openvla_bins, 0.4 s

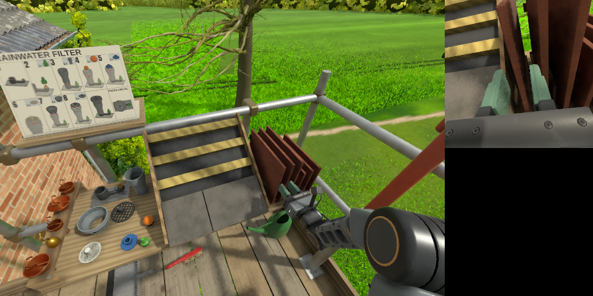R 248 153 681, -34 -62 71, 94 -22 26, 30. Base. Head 52 42. Camera 736, 0 -75 -67

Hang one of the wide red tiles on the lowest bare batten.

109 97 161 128 128 128 81 128 128 128 128 128
